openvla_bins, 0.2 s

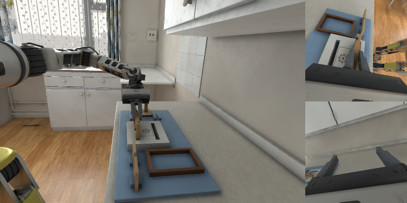R -146 12 -82, 96 3 29, 26 33 -91, 110. L -61 60 670, 9 85 -52, -99 1 -16, 13. Base. Camera 370, 5 -95 -31

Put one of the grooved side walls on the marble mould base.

128 128 128 128 128 128 255 128 131 129 128 129 128 0 128 128 128
